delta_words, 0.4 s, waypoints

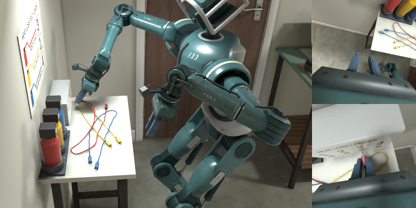R -318 912 1460, -51 86 -6, -13 -1 99, 12. L 6 718 980, -39 92 -5, -11 1 99, 27. Base. Camera 966, 2 53 84, 100 -3 0

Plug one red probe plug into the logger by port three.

R left 22 near 3 tipaway 0 close 12 L right 0 B500500500
